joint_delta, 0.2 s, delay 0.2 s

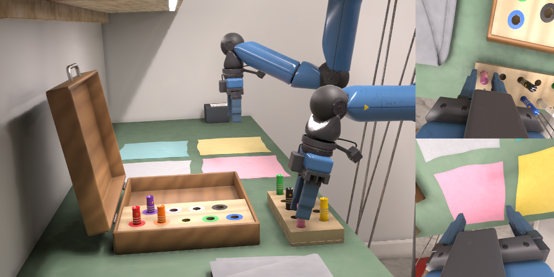R joints 21 0 115 0 -115 -22, 398 -340 161, 0 0 -100, 1 -100 0, 94. L joints 16 -23 118 4 -80 -16, 339 274 70, 26 0 -97, 0 -100 0, 36. Torso joints 800. Base. Camera 583 1243 449, -6 -97 -22, -100 7 -4

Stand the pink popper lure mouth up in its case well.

L501499499500501499496 B500500500
